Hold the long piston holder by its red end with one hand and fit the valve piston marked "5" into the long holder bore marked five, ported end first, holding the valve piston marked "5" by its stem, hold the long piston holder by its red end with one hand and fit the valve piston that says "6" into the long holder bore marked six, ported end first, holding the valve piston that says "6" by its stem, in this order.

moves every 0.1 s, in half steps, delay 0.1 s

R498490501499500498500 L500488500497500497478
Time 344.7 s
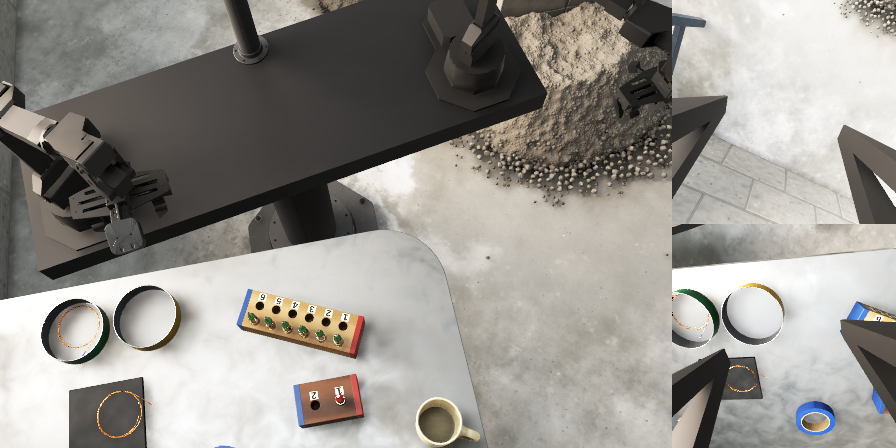C567 R394751354500600500594500533066 L618782414498600503594501533066

L486486492495502496500
L462484481490504497500
L433486459485506500500
L405484439481508501500
L389486424479510502500
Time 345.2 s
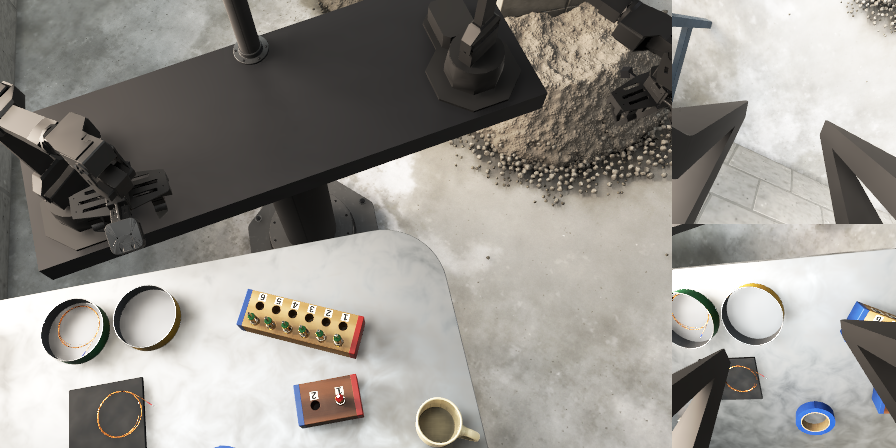C567 R394751354500600501594500533066 L610783409496600499595504531044

L377488416478514504500
L373498413479514506500
L374514411483514509500
L375520413484514512500
L375518415484514512500
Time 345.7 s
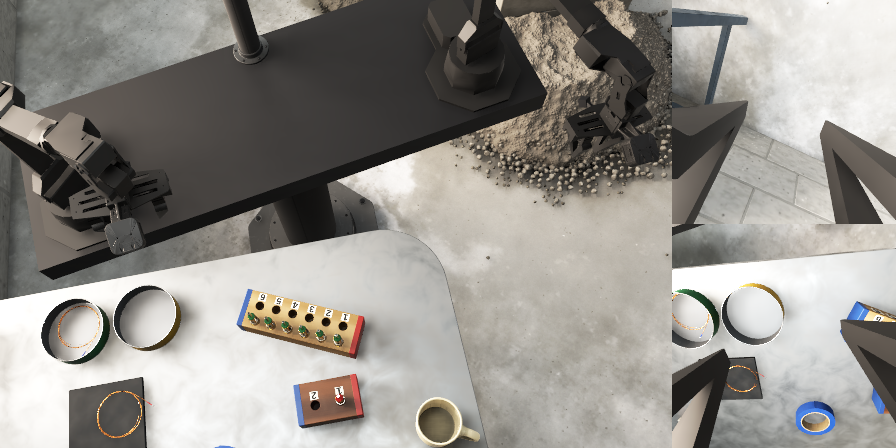C567 R394751354500600501594500533066 L588786393490599490597512523044

L375512413484514512500
L376504410481514509500
L375498409479512508500
L373496408479512508500
L371494408478512510500
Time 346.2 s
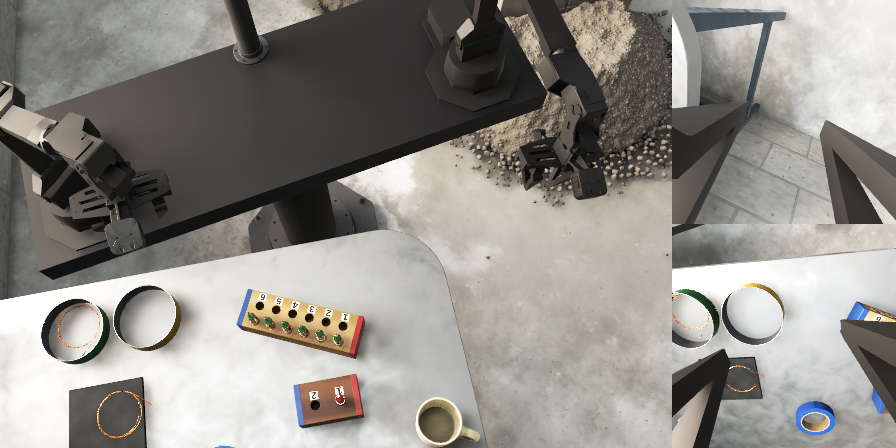C567 R394751354500600501594500533066 L564788377482597481597521513044

L372494410478514510500
L372494410478514510500
L370494410480514511500
L369494407480514511500
L367498407480512511500
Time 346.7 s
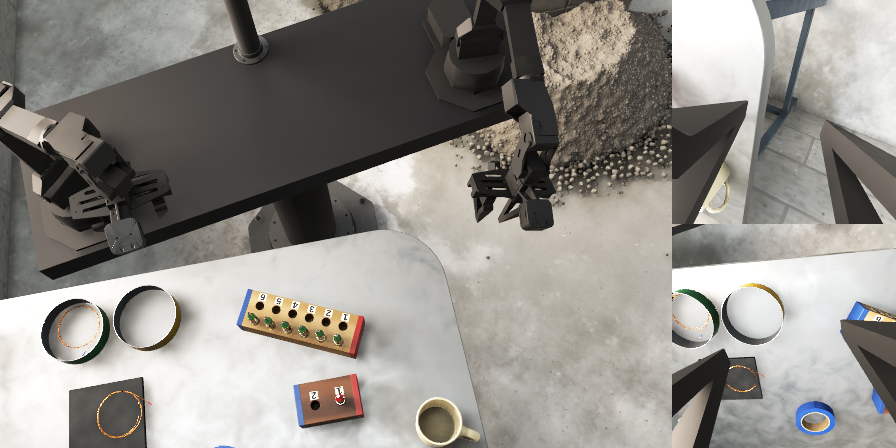C567 R394751354500600501594500533066 L543790363474593474596527503044

L369500407478512510500
L369500407478512512500
L369496407478514512500
L372494404480512513500
L375494407480512511500
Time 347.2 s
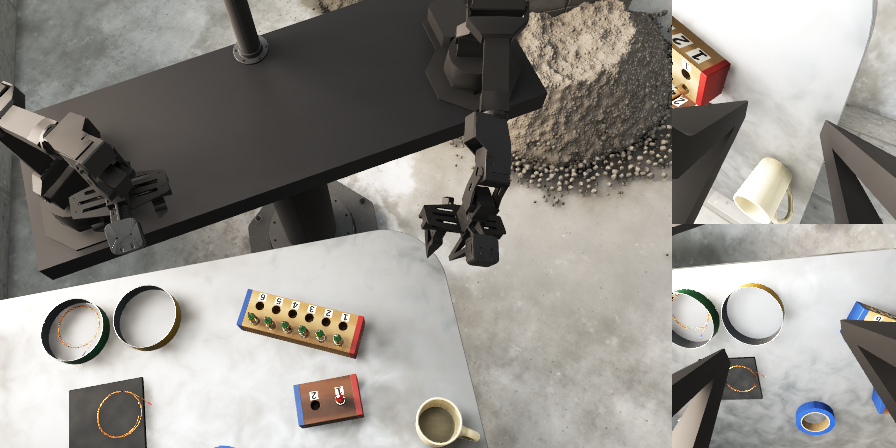C567 R394751354500600501594500533066 L518792346466588466594533491044

L378498410480512511500
L382504418480512511500
L383512422482510511500
L397516432485508510500
L412514445487508509500
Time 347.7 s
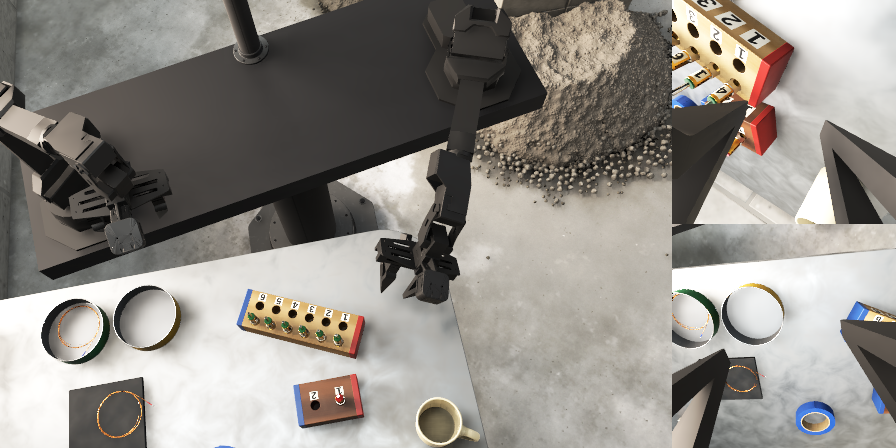C567 R394751354500600501594500533066 L497797331458582461591537481044

L438504461488506507500
L464492475
hold
hold
R498494499499498498460 L491480489
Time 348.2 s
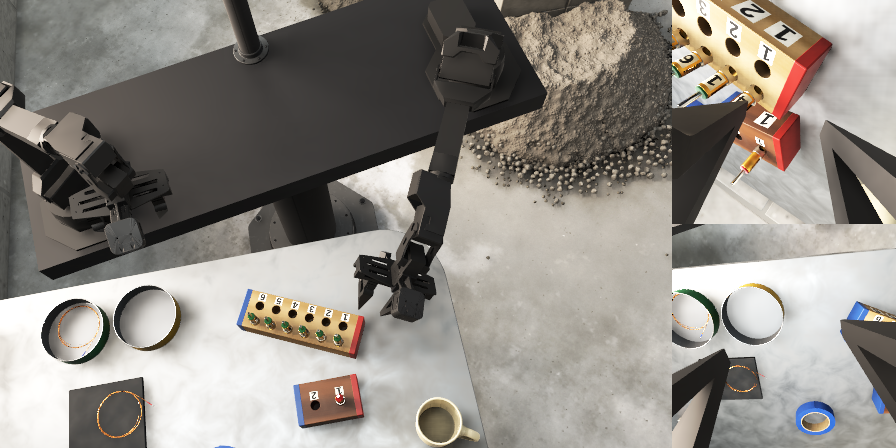C567 R394751354500600501594500533066 L488801325455580460589539477044

R504504493499492496460 L485500487494504498500
R511516484499482496466 L476522483493508494500
R517528476498472491500 L467536476492510491500
R523534471497462489500 L463538470490512493500
R525536470496456486500 L463532468489510495500
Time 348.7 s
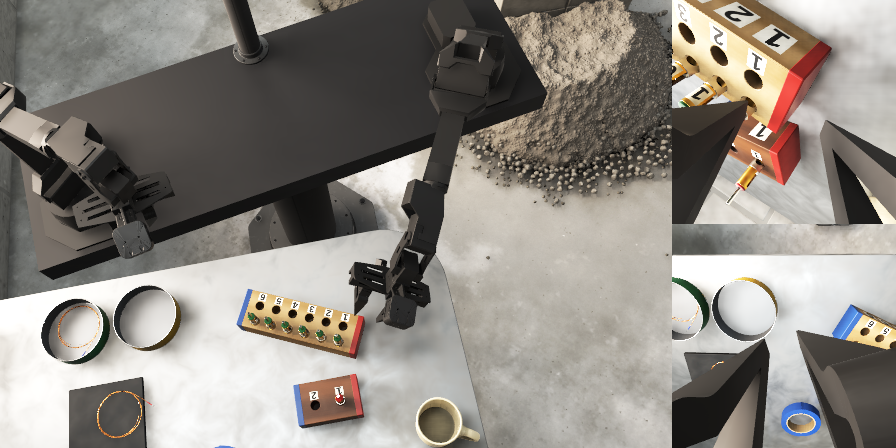C567 R396755352503600500589497546018 L484809323457581461590535473044

R526534468496454484500 L469526470
R529534467496454484500 L476518476
R529532465496454484500 L483514480
R529534465494454484500 L484510485493502502500
R529534467495452482500 L482518489
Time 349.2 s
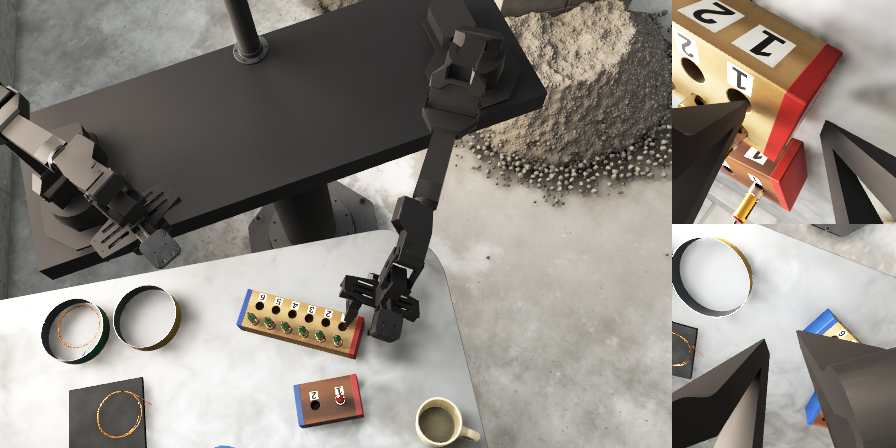C567 R401761346511599500571492570018 L481815319457581460589533470044

R527536466497452482500 L486512492
R525536466497454482500 L487508494498502501460
R525534466496454484500 L490508497498502501460
R527532464494454484500 L497506497498502499460
R529526465495454482500
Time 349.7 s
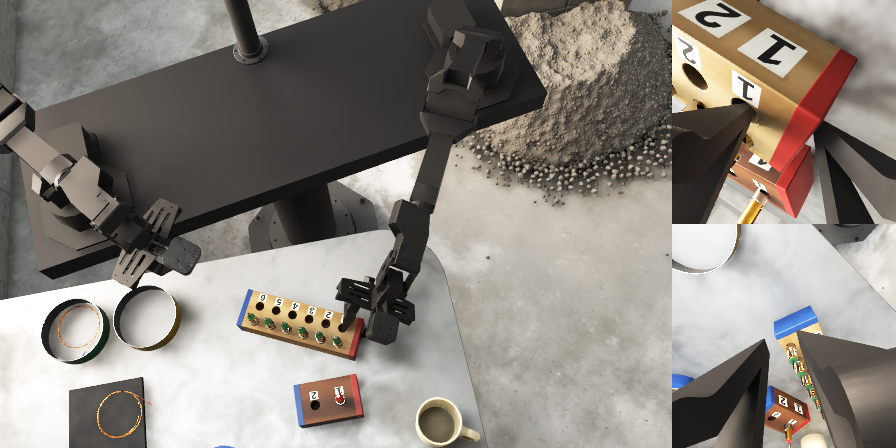C567 R407768340522597504539488591018 L479816319455580459589534468036

R532522463493454481500 L501508498
R530522461493454481500
R530526461493452481500
R532526461493452481500
R532526461495454482500
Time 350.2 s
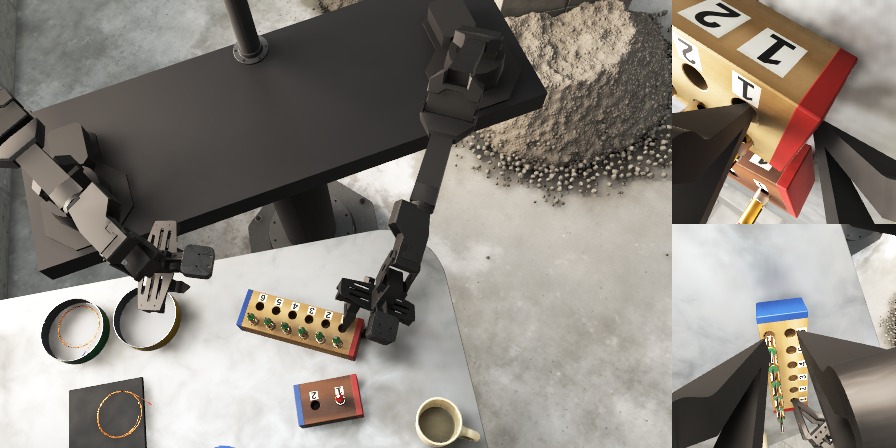C567 R412774334529595509508488599018 L479816319455580459589534468036

R534524462495454482500
R534524462495454482500
R532526461495452482500
R532526461495452482500
R532528461495452482500
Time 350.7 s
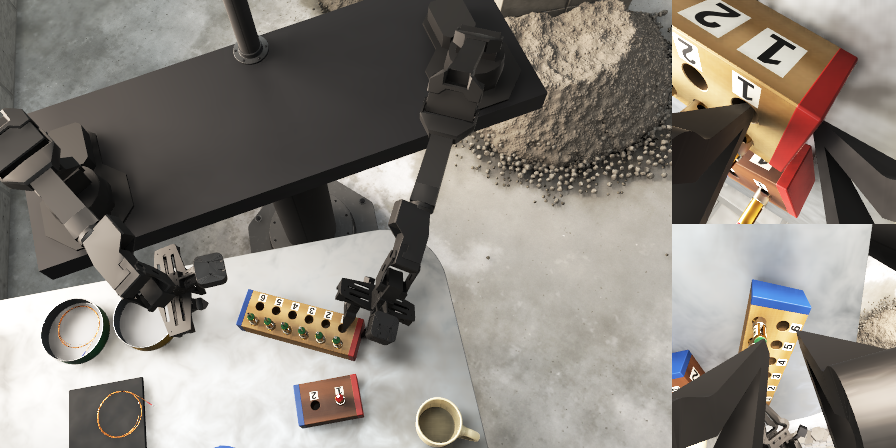C567 R418782327535592519470492595018 L479816318455580459589534468036

R532530463495454482500
R532532461496454484500
R532530461496456484500
R529524465496462486500
R523516471497472489500
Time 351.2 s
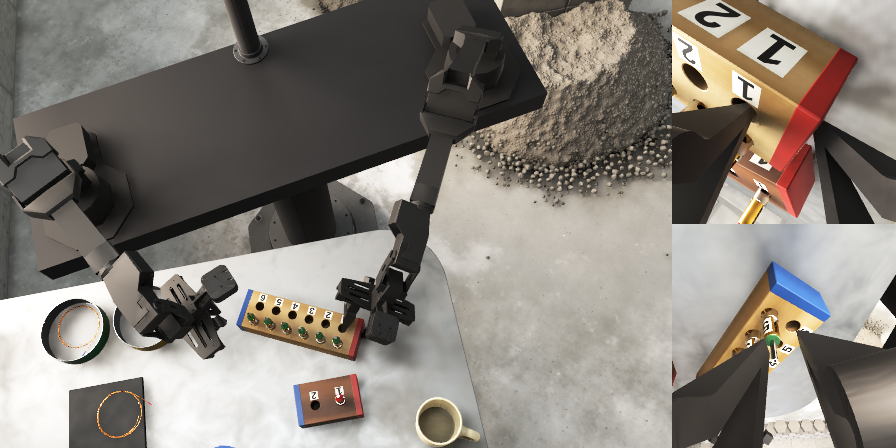C567 R424790321536589528442498581018 L479816318455580459589534468036

R516506480498484491500
hold
R504490493497496495500
hold
hold
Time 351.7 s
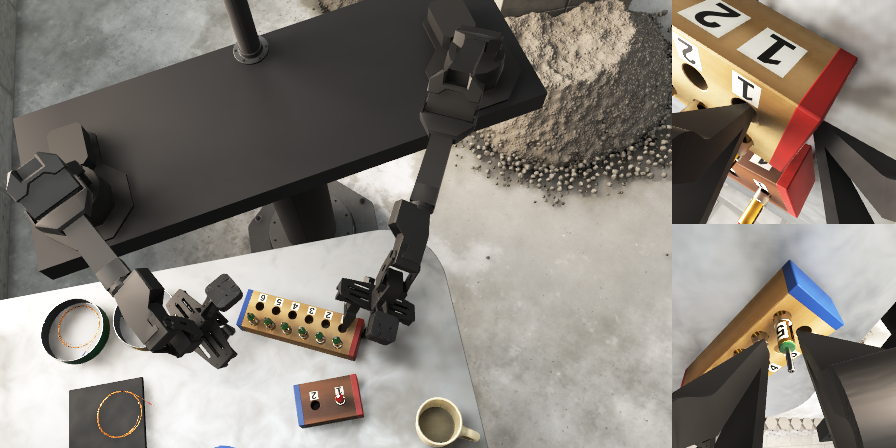C567 R426793318536588531436499577018 L479816318455580459589534468036

R516478511498506491500 L501494496498500499500
R531474524500510485500 L504482493496500499500
R540476535501512482500 L504480493494500498500
R544476540501512482500
R538492534502508486500
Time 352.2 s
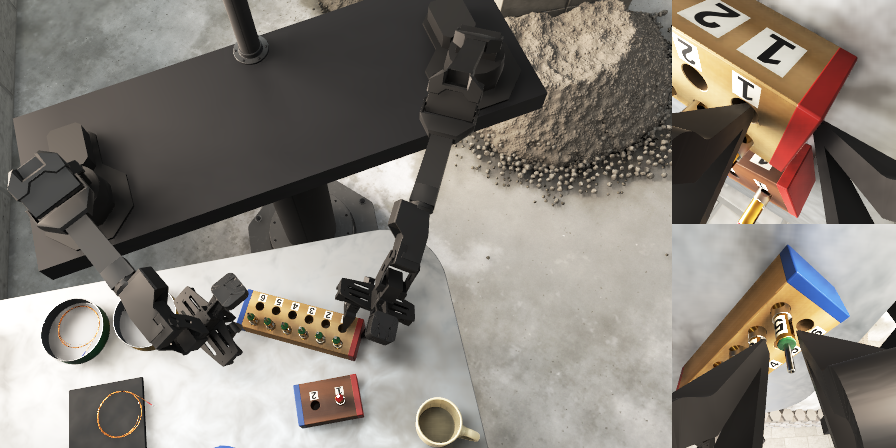C567 R430796322541585532440499580018 L479816318456580459589533468036

R529512527502506492500
R520510518
R512504510
R507496504499500498500
hold
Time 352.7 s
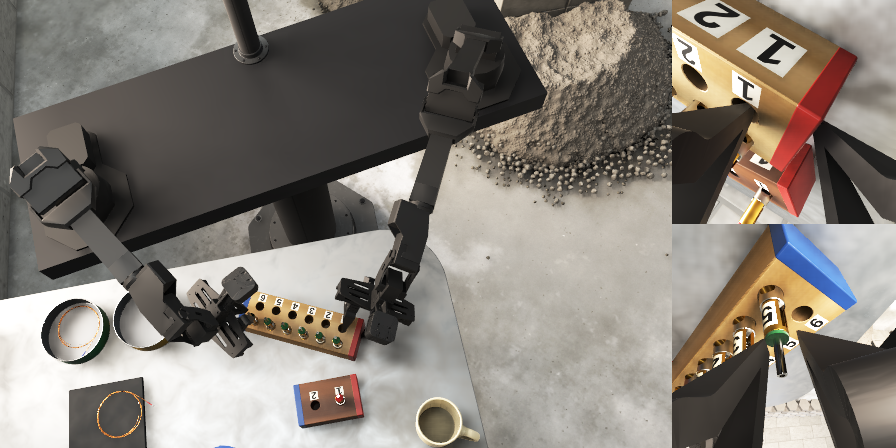C567 R433799325544584532442499581018 L479816318456580459589533468036

hold
R505492506499500498482
hold
R505492506 L504480493
hold
hold
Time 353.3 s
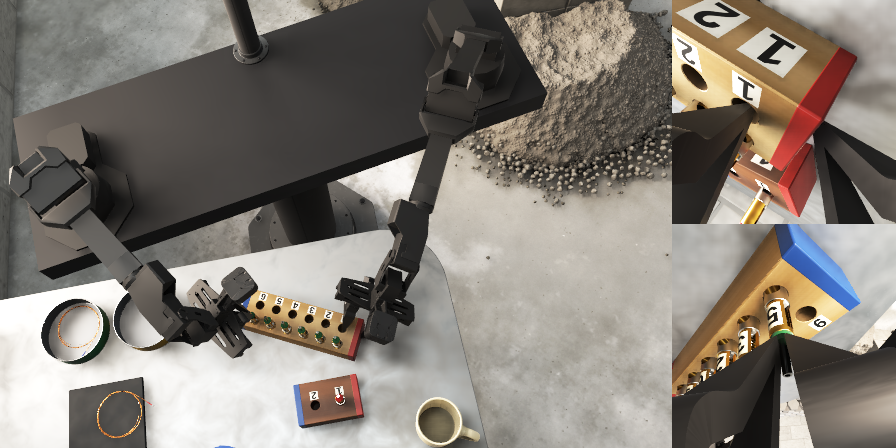C567 R433799325544584531442500582004 L479816318456580459589532467035

R504494507500498500500
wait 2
R502458501495498496500
R501424496492498493500
R501400496
R503384497490498491500
R500374500
R501374504
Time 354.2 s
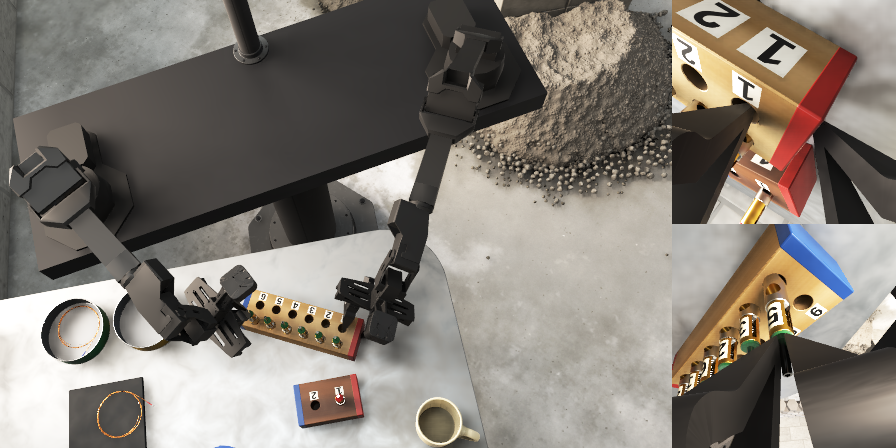C567 R433794324543584532441499581004 L479816318456580459589532467035

R510390522
R523410542492500491500
R534430556487500488500
R536442554480500482500
R530450540474500476500
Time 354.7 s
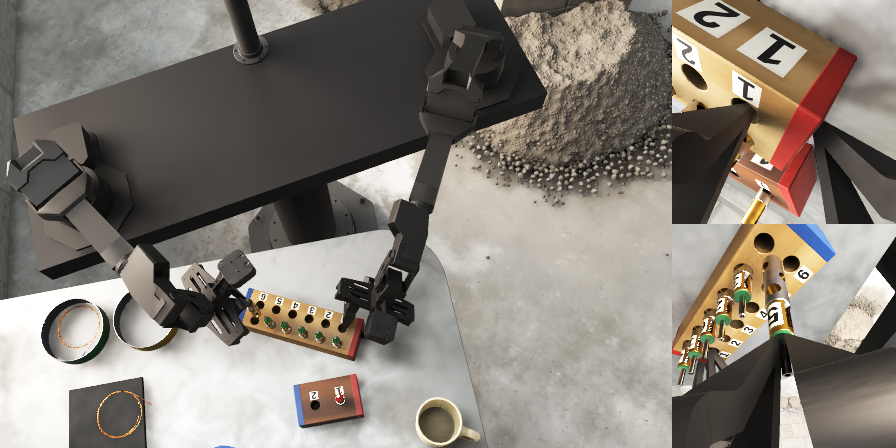C567 R436783329544584531441501581004 L479816318456580459589532467035

R519456527472502475500
R514460517472502475500
R509464513476504476500
R505470510481502480500
R502474507486502485500
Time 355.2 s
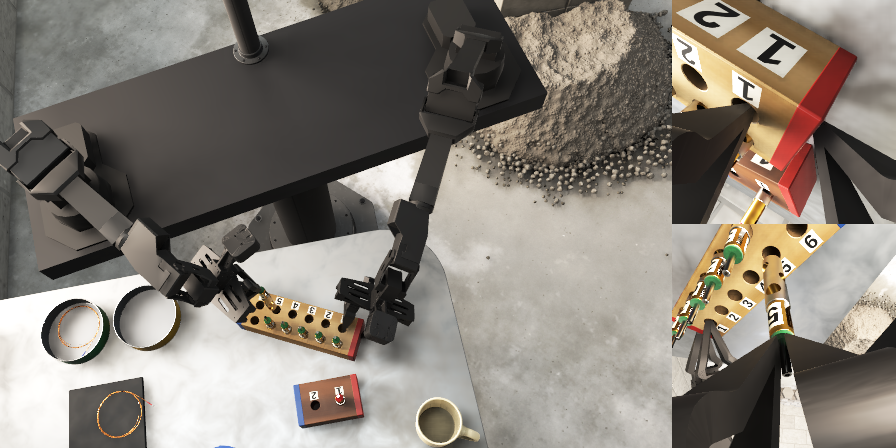C567 R440783333553583520443517581004 L479816318456580459589532467035

R500472506
hold
hold
hold
hold
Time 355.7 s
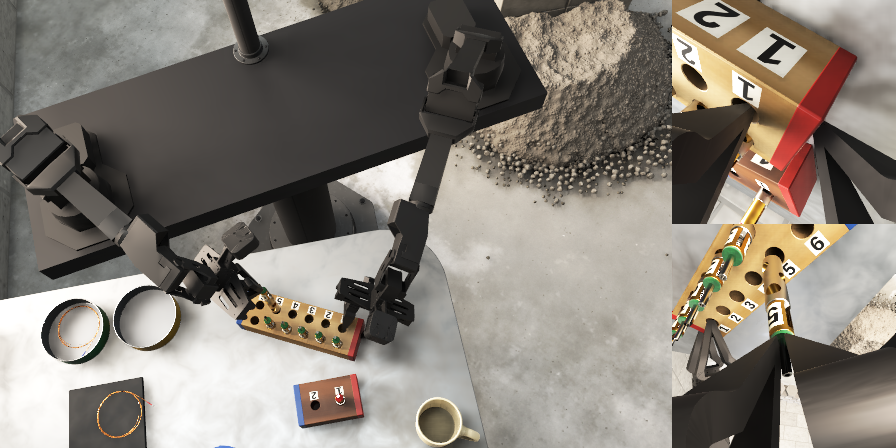C567 R440785333555582516445521581004 L479816318456580459589532467035

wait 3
R499462502490500491500
R500468500488500492500
R501488502491500495500
R503502503494500498500
R505506506
R503504503
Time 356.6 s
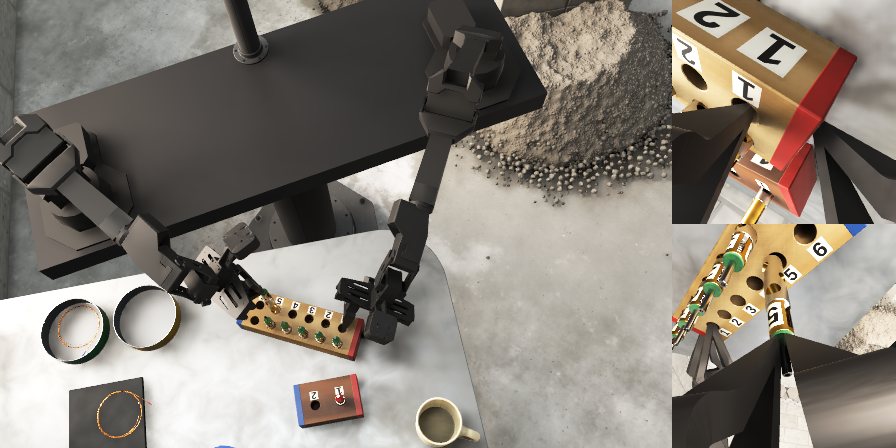C567 R440787333555583515445522580004 L479816318456580459589532467035

R501486504495500494500
R498466508494500492500
R493462510494502492500
R492464514
R490464514
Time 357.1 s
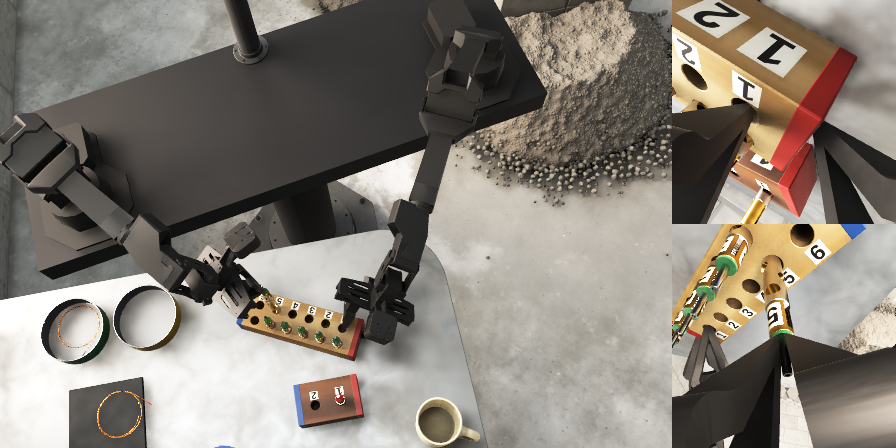C567 R440789334555582514445523580004 L479816318456580459589532467035

R490466514
R496478505501498498500
R508488494509498505500
R517492484518498511500 L504480493
R526502476524498517500
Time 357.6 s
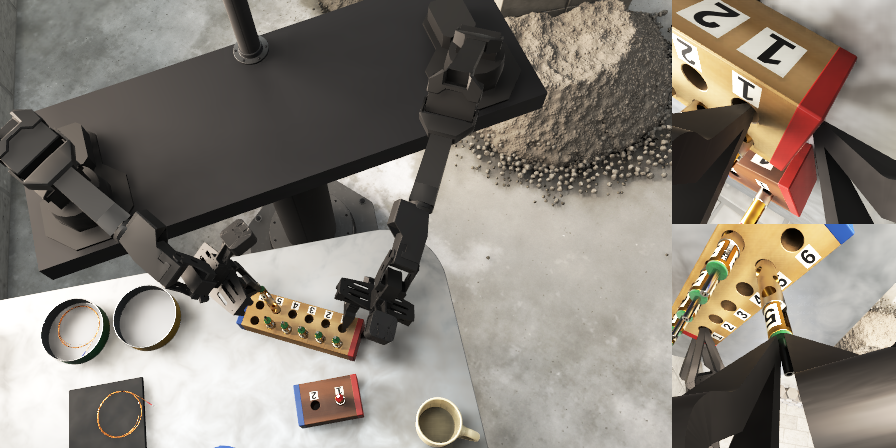C567 R439788335555583514445523580005 L479816318456580459589532467035

R527506472524498517500
R524504474523496515500
R516504480516498511500
L504480493498498501500
R505488491
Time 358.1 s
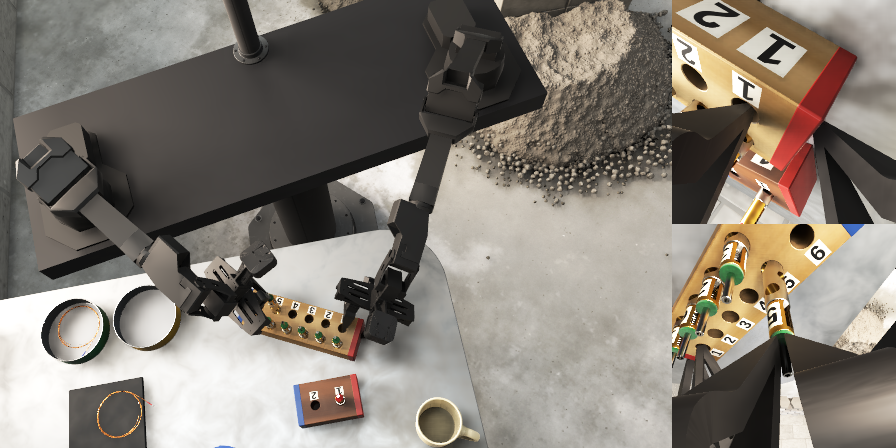C567 R443791331544585529442502581004 L479816318456580459589532467035

hold
R502484494499500498500
hold
R500490494499500496500
R496502493502502494500
R493514494504502493500
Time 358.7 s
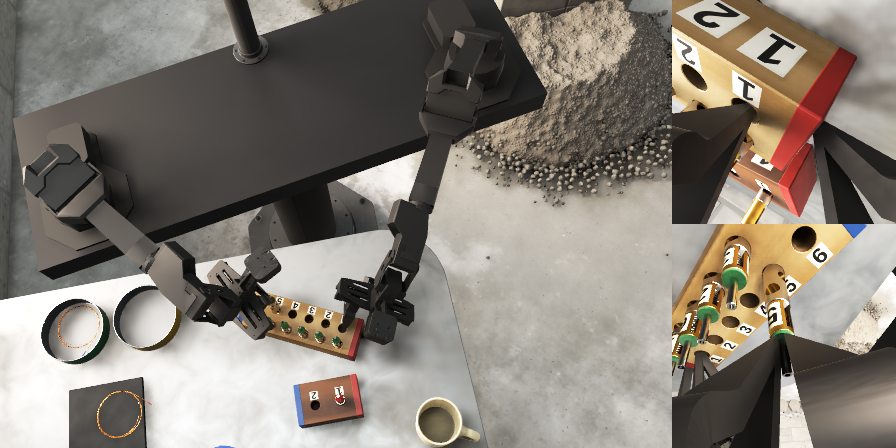C567 R444792330543585530441501581004 L479816318456580459589532467035

R493522494
R499524498501502496500
R502528499
R502530501
R502532501
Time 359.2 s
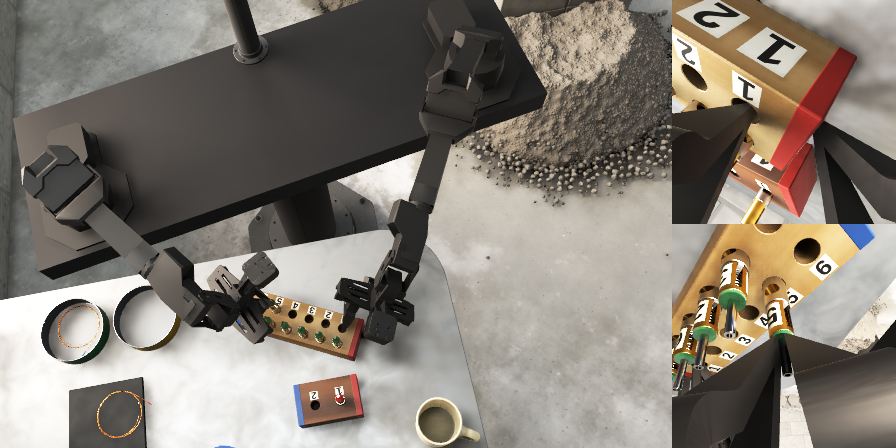C567 R443797330545583531442501581004 L479816318456580459589532467035

R502524501
hold
R500514500
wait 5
R499512502
R502496501498500499500
R504482501497500497510
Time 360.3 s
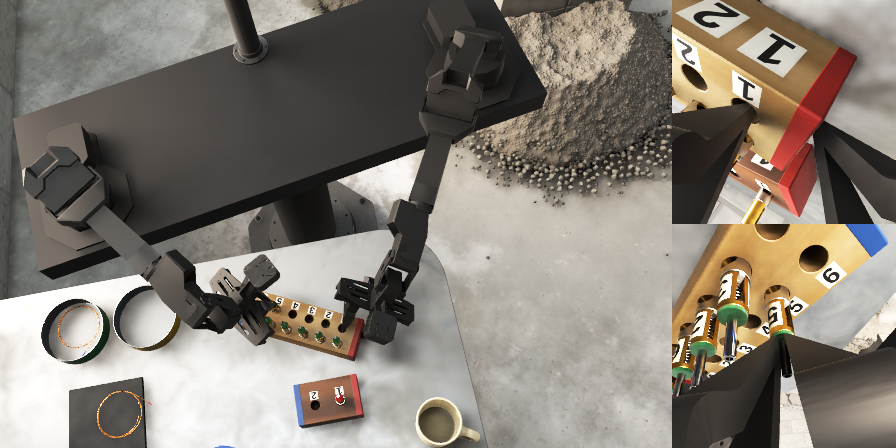C567 R444799330546583531442502582004 L479816318456580459589532467035

R504478501497500497509
hold
hold
R502472499495500494500
R498446493493500494500
R494418486492502491505
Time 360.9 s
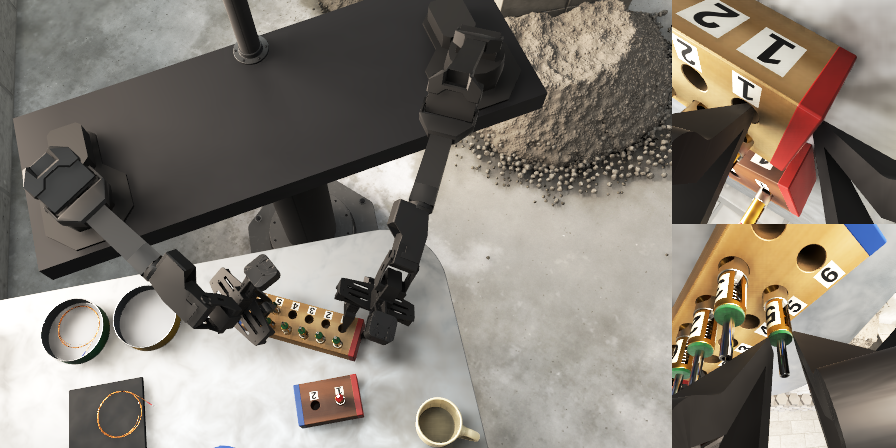C567 R443799330546583531442501582013 L479816318456580459589532467035

R494394477495510490500
R496386470498520487500
R504400466498532487500
R509422463500540485500
R516438461500546485500
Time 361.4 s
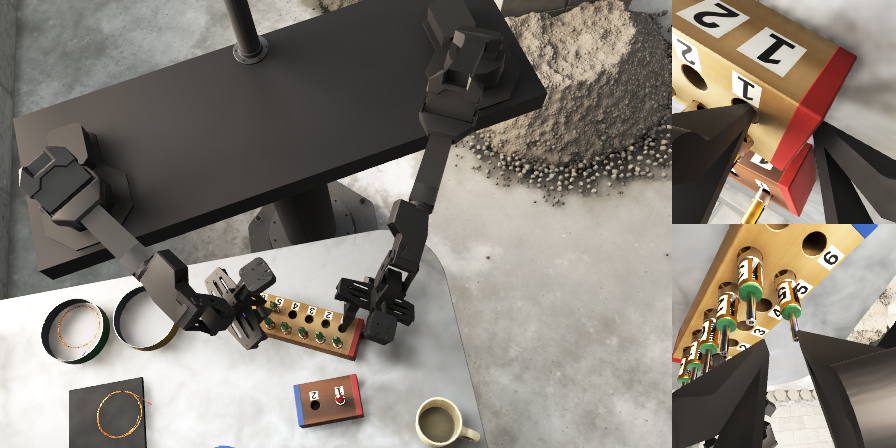C567 R443791326550582528452499587018 L479816318456580459589532467035

R516444459501548484500
R516446461503548484500
R516446461502546486500
R512446466500538487500
R508448473497528489500
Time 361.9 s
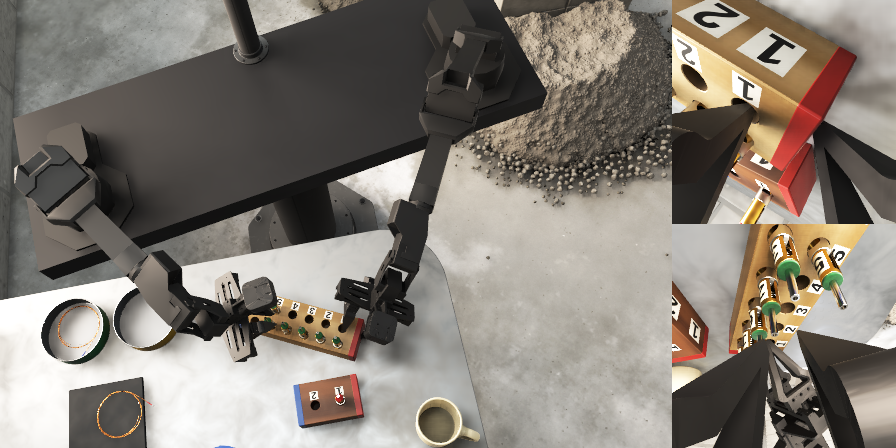C567 R446790318560579515481496598018 L479816318456580459589532467035

R501450482493518490500
R499452489492510491500
hold
hold
hold
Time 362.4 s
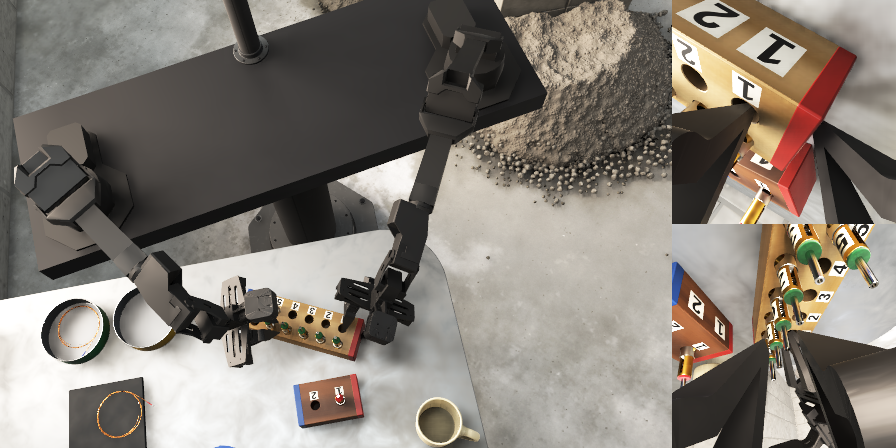C567 R447790316562578510490495599018 L479816318456580459589532467035

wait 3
R521474500495502494500
R542500500497502497500
R560514501
R565528505
R558524502
R548516501
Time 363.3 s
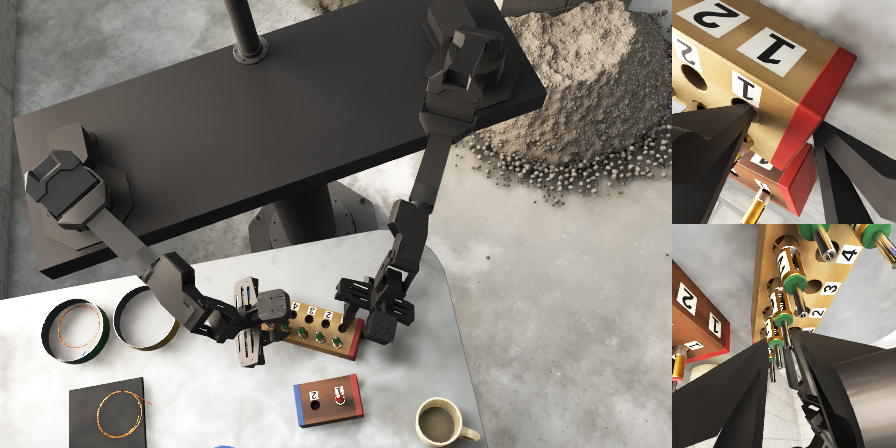C567 R454794316561578509491495599018 L479816318456580459589532467035

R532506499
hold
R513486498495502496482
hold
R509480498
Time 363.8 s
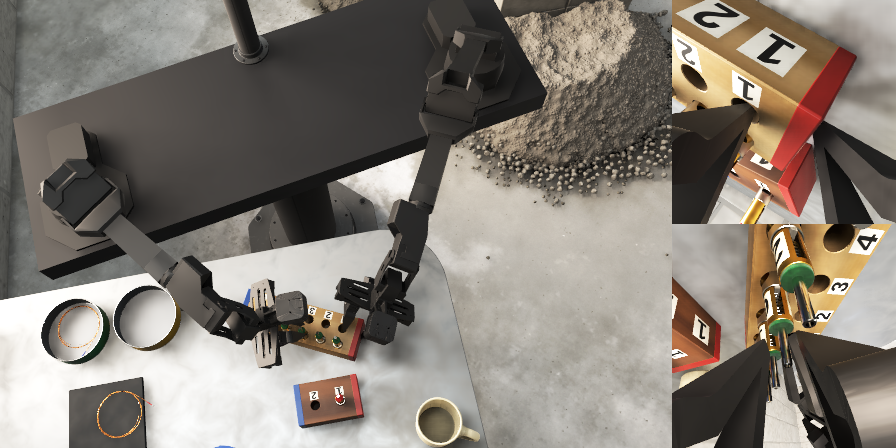C567 R458798316561579509491495599005 L479816318456580459589532467035

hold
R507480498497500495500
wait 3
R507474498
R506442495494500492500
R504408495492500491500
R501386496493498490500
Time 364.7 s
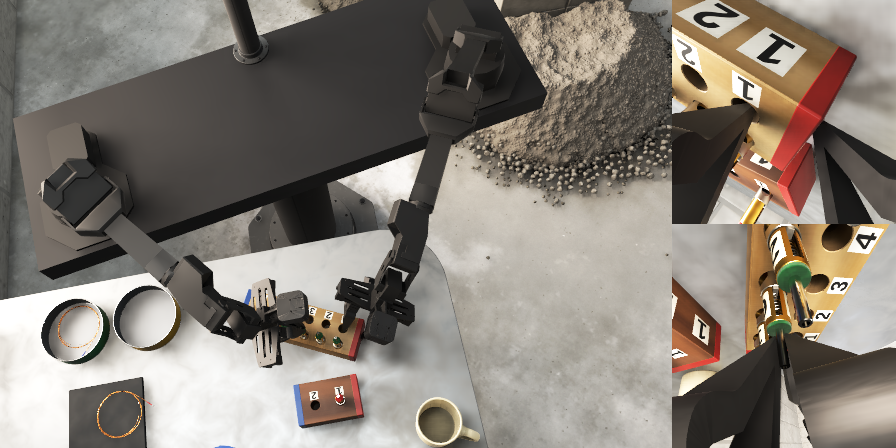C567 R459797316561579509491495599004 L479816318456580459589532467035

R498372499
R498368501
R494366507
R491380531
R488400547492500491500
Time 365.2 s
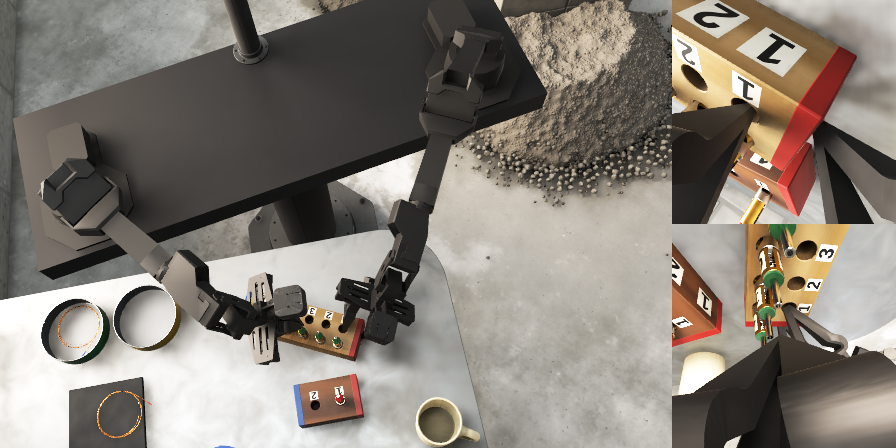C567 R459787316561579510490495599000 L479816318456580459589532468035

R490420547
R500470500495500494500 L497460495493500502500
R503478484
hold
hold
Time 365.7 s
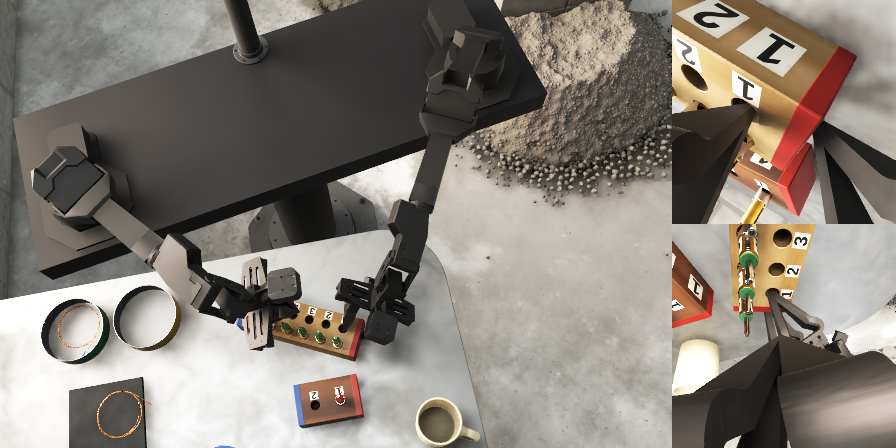C567 R458781320562578509490496599000 L479816318456580459589532468035

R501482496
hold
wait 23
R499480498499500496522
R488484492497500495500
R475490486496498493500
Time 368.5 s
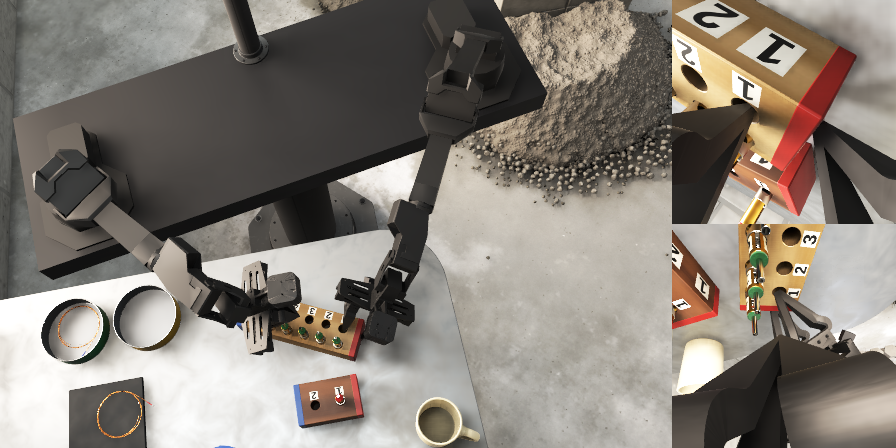C567 R458781319562578509490496599020 L479816318457580459589532467035

R466502480
R465500477
R474480482
hold
R493450496493500490500
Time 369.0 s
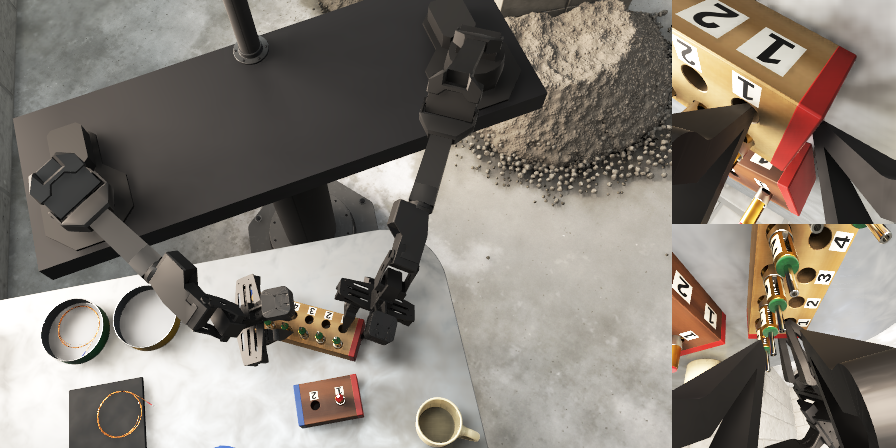C567 R453790316561579511489495599022 L479816318457580459589532467035

hold
hold
hold
R515472500494502492496
R529498500495502494500
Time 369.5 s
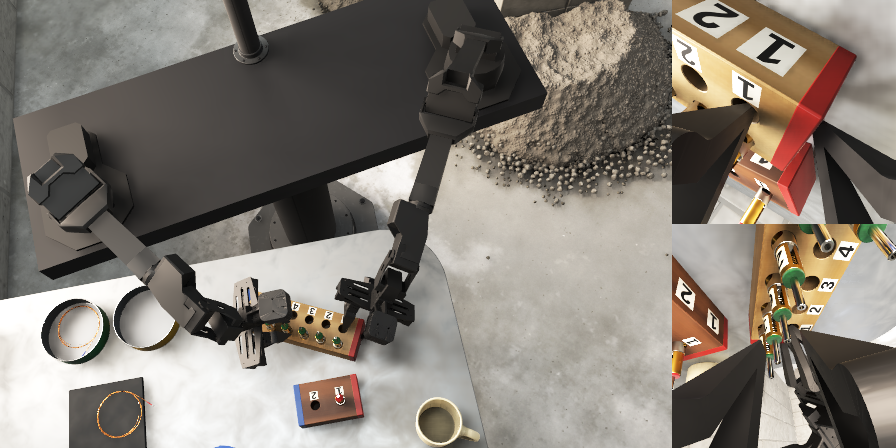C567 R453791315561578511489494599022 L479816318457580459589531467035

R539510503497502495500
R540520506
R534516504
R529506500
R523498500
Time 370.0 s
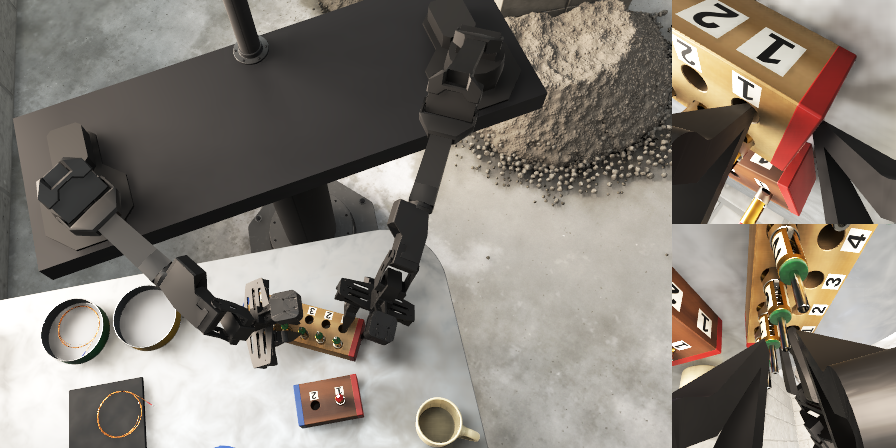C567 R458796316561578511489495599018 L479816318457580459589531467035

R517490499497500495482
hold
hold
hold
hold
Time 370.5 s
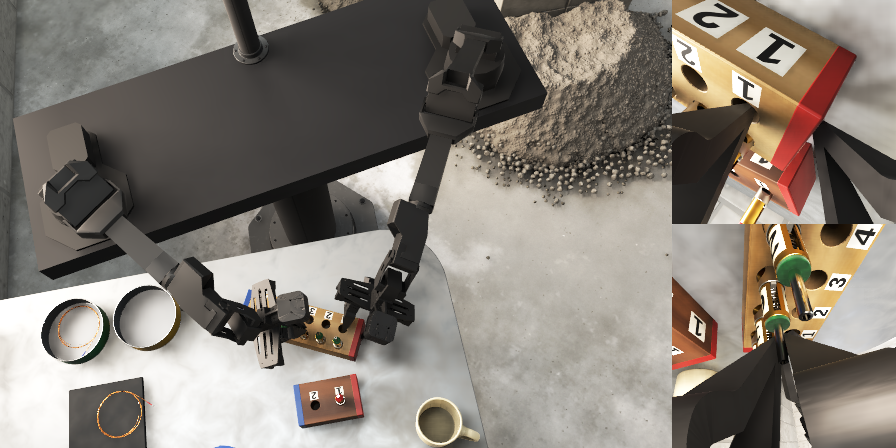C567 R459797316561578511489495599004 L479816318457580459589531467035

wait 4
R507474498495500494500
R507446498494500492500
R506414500493498490500
R506396502491498489500
R504388501
R503384503
R501378504
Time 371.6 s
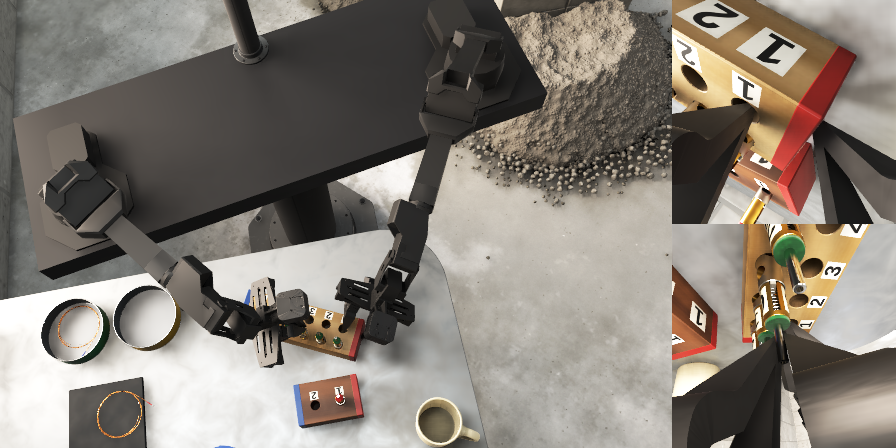C567 R459793316561578511489494599004 L479816318457580459589531467035

R500372506491498487500
R498372514
R492386535493498490500
R486404563
R477422591494500492500
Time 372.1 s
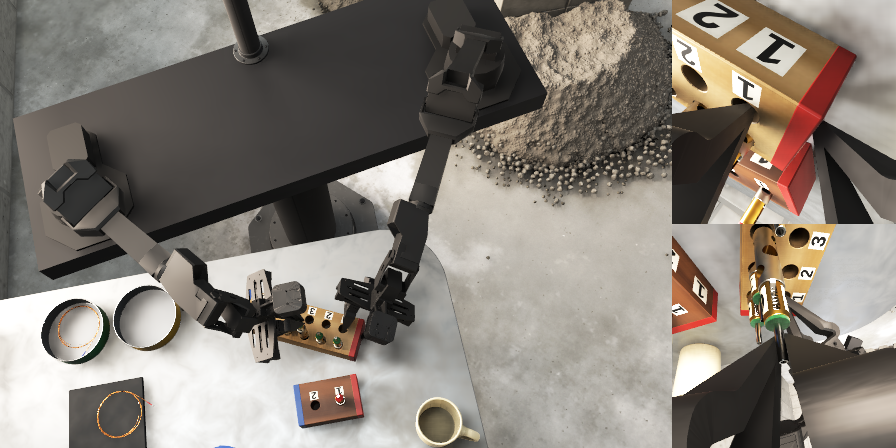C567 R459784317562578512488494599004 L479816318457580459589531467035

R468438607
R448446599495502490500
R426450581493502490500
R409452555489504488500
R403456534482504489500
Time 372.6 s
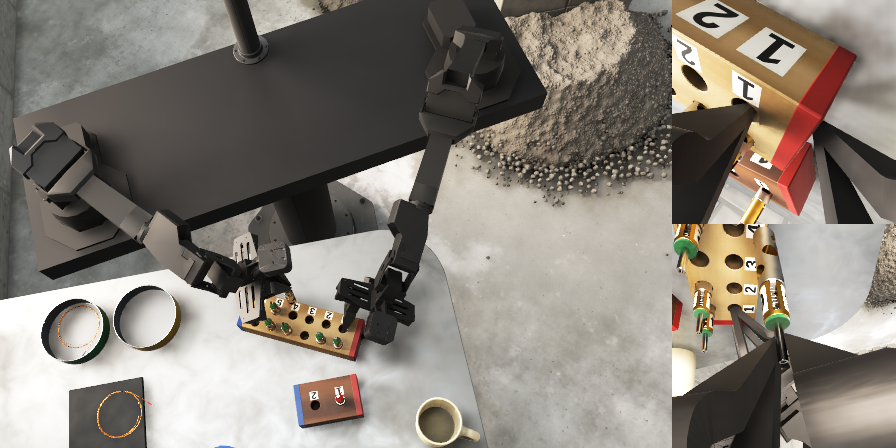C567 R451781335561578512488494599004 L479816318457580459589531467035

R415458513474504488500
R435462495466504488500
R456466487464504489500
R469472485465504490500
R482496491475504493500
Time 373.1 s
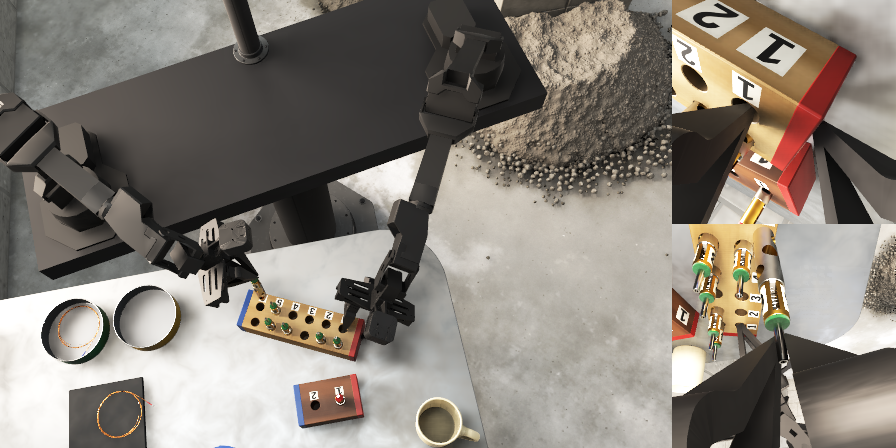C567 R438781337563577499490509599004 L479816318457580459589531467035

R493516496485502495500
R499514502492502498500
R501500502
hold
hold
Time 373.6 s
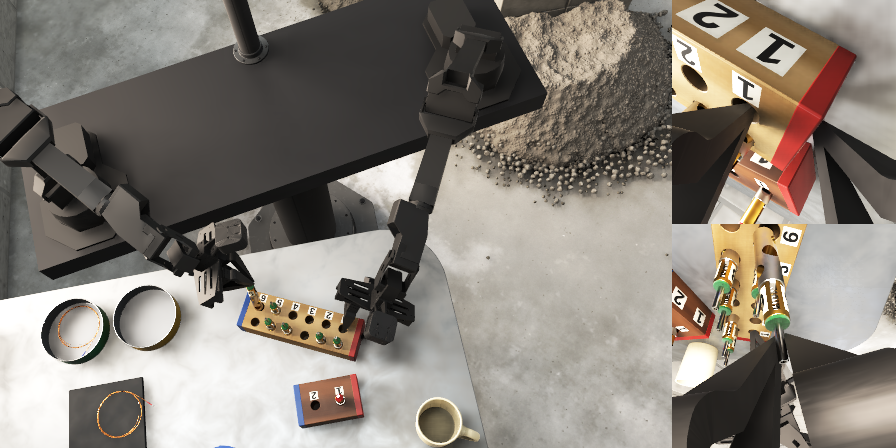C567 R436785335563577493491516598004 L479816318457580459589531467035

hold
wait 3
R502496499498500493500
R502504494
R500508494498502493500
R498506493
